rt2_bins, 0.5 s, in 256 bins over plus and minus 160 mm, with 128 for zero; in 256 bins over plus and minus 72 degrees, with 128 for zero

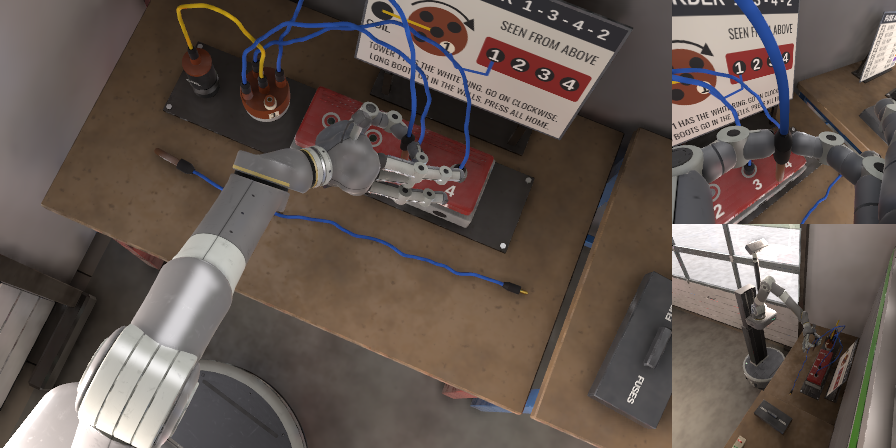R 767 -55 349, 78 -45 -43, -43 -89 15, 10, tips 0 -19 156, 30 96 176, 0 14 159, -30 97 176. Base. Camera 360 -190 1507, 19 13 -97, 58 -81 0

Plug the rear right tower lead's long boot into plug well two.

0 146 183 61 134 116 105 255 128 128 128 128 128 128 128 128 128 128 128 128 128 128 128
